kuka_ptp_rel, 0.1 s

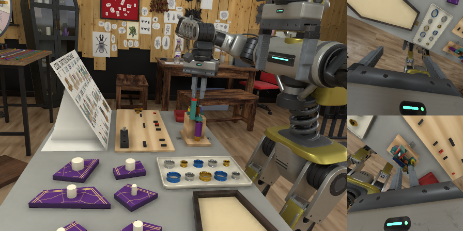R joints 110 50 -97 133 -75 87 -144, 302 -154 164, 0 0 -100, 73 -69 0, 18. L joints 131 60 -95 114 122 -109 59, 328 252 319, 0 0 -100, 0 -100 0, 110. Torso joints 401. Base. Camera 728 706 383, -35 -89 -30, -94 35 7

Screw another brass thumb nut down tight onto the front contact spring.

R: PTP_REL {A1 -0.50, A2 0.05, A3 0.18, A4 0.05, A5 -0.40, A6 0.05, A7 -3.15}
